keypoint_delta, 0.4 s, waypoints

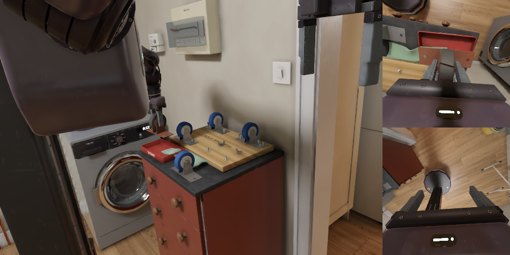R 196 72 391, 0 100 0, 23 0 -97, 110. L -192 360 1162, 0 100 0, -61 0 79, 41. Base. Camera 513, -4 33 94, 99 11 0

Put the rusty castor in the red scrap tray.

R501500500500500500500501500 L481550501504500490492500506 B500500500
